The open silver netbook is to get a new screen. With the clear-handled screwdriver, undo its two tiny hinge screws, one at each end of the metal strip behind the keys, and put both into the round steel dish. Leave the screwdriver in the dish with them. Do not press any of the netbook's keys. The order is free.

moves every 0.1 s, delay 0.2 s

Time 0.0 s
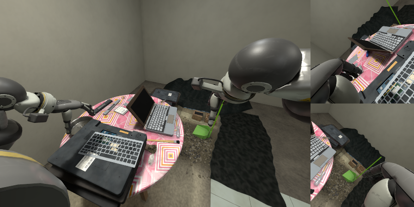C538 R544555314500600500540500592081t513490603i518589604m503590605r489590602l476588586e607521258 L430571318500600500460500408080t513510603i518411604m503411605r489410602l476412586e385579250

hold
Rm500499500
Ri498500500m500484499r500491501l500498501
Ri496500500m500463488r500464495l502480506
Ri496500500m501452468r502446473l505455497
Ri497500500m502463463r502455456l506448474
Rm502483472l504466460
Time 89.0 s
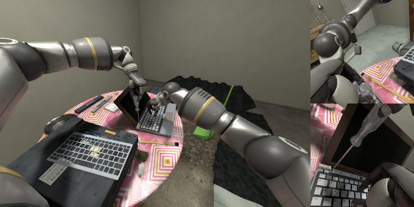C538 R496594353500600500429500570007t513525605i513553606m506537562r492534555l482533550e563555279 L478565348488595470412504547007t513475604i514448605m505462552r491464547l482465543e415516315

L499504500500483500500
L498505500500483500500t505483495
L498505500500483500500
L498504500500483500500
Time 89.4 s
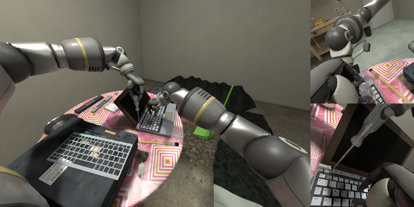C538 R496594353500600500429500570007t513525605i513553606m506537562r492534555l482533550e563555279 L478565348496595468403504524007t512474604i514448605m505462552r491464547l482465543e408516311

L499504500499486500500
hold
L499504500500498500500t507483495
hold
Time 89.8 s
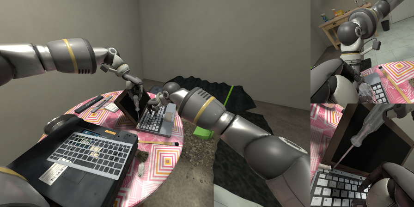C538 R496594353500600500429500570007t513525605i513553606m506537562r492534555l482533550e563555279 L478565348503594467400504503007t512475604i514448605m505462552r491464547l482465543e403516308

hold
hold
hold
L499504500499496500500
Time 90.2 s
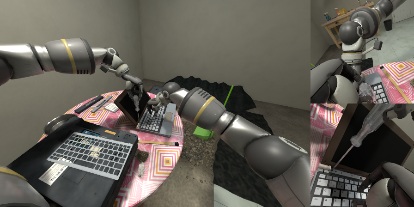C538 R496594353500600500429500570007t513525605i513553606m506537562r492534555l482533550e563555279 L478565348503595468400504503007t513475604i514448605m505462552r491464547l482465543e403516307

L499504500499489500500
L499504500500485500500
L499504500500483500500
L499504500499483500500
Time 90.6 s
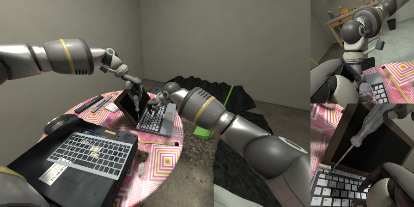C538 R496594353500600500429500570007t513525605i513553606m506537562r492534555l482533550e563555279 L478565348506594468400504492007t513475604i514448605m505462552r491464547l482465543e400516305

L498504500500483500500t507483494
L498504500500483501500
L498504499500483500500
L499504499500487500500
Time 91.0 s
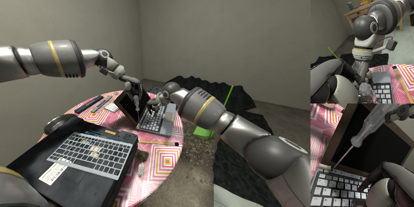C538 R496594353500600500429500570007t513525605i513553606m506537562r492534555l482533550e563555279 L477565348514595471405504468007t513474604i515448605m505462552r491464547l482465543e394517300

L499504500499493500500
hold
L500504500
Lt508484494
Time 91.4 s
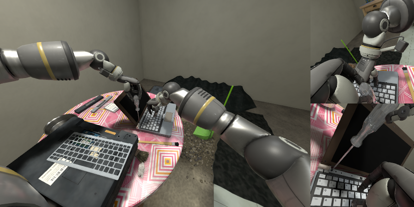C538 R496594353500600500429500570007t513525605i513553606m506537562r492534555l482533550e563555279 L477565348518594473411504454007t513474604i515448605m505462552r491464547l482465543e392517298

L500504499
hold
L499504499500496500500
L499504499500489501500
L499504499500484501500
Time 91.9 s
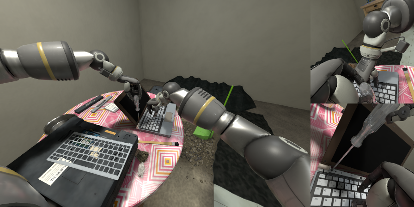C538 R496594353500600500429500570007t513525605i513553606m506537562r492534555l482533550e563555279 L477565348519594473411504454007t513474603i515448605m505462552r491464547l482465543e392517297

L499504499500482500500
L499504499500481500500
L499504499499482500500
L499504499499486500500
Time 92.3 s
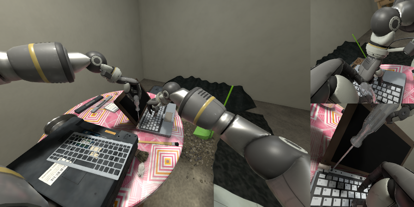C538 R496594353500600500429500570007t513525605i513553606m506537562r492534555l482533550e563555279 L477565348524595478424504435007t513474603i515448605m505462552r491464547l482465543e388517294

L499504500500493500500
hold
hold
hold
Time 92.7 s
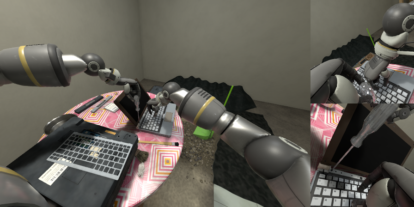C538 R496594353500600500429500570007t513525605i513553606m506537562r492534555l482533550e563555279 L477565348527595482435504424007t513474603i515448605m505462552r491464547l482465543e387517292

Lt509484495
hold
hold
hold
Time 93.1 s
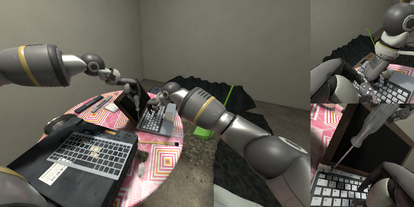C538 R496594353500600500429500570007t513525605i513553606m506537562r492534555l482533550e563555279 L477565348527595482435504424007t514474603i515448605m505462552r491464547l482465543e387517292

hold
hold
hold
hold
